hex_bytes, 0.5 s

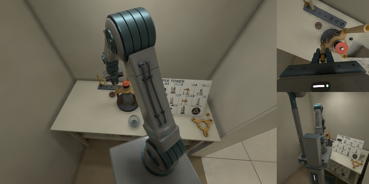R -158 579 536, -6 99 13, 90 0 43, 19. Base. Head -19 52. Camera 861, 0 79 62, 100 0 0

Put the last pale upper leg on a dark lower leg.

8187FD768800800800AC2800800800800800
